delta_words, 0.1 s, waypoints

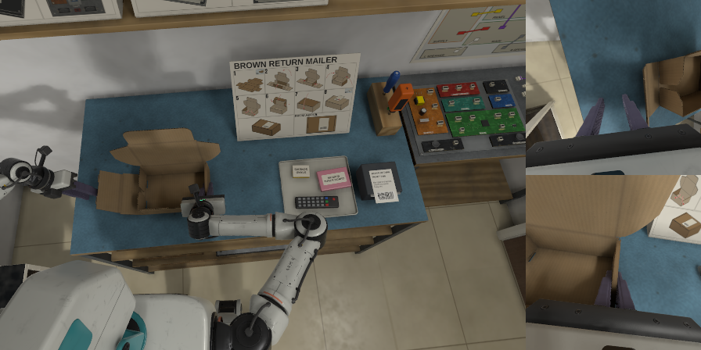R -180 1109 375, -5 73 68, 100 0 8, 9. L -571 1104 345, 36 93 3, 93 -36 7, 43. Base. Camera 1141, 1 94 35, 100 -1 0

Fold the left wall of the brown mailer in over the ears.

R right 0 cw 1 close 2 L right 50 up 10 tipaway 1 ccw 1 tipright 5 B500500500
